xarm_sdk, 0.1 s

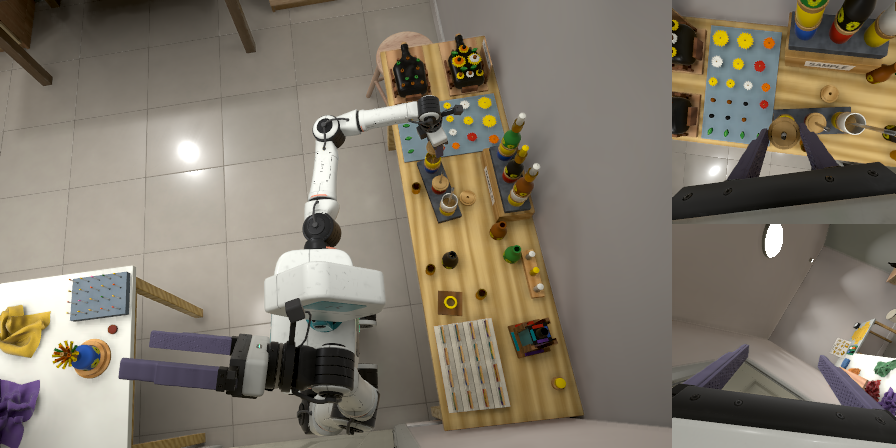R -105 -147 1023, -97 8 24, -20 36 -91, 128. L 402 591 188, 16 6 -99, 36 -93 0, 56. Base. Camera 224 -209 1694, -10 33 -94, 99 0 -10
right.set_servo_cartesian([-105.4, -147.5, 1022.9, -75.2, -19.4, 80.1])
right.set_gripper_position(850)
left.set_servo_cartesian([402.0, 591.0, 188.2, -179.9, -9.6, 21.2])
left.set_gripper_position(374)
base.move(0.0, 0.0, 0.0)

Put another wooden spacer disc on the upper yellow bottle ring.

right.set_servo_cartesian([-105.3, -147.2, 1022.9, -75.2, -19.4, 80.1])
left.set_servo_cartesian([402.0, 591.0, 151.1, -179.9, -9.7, 21.2])
left.set_gripper_position(309)
base.move(-0.1, 0.0, 0.0)
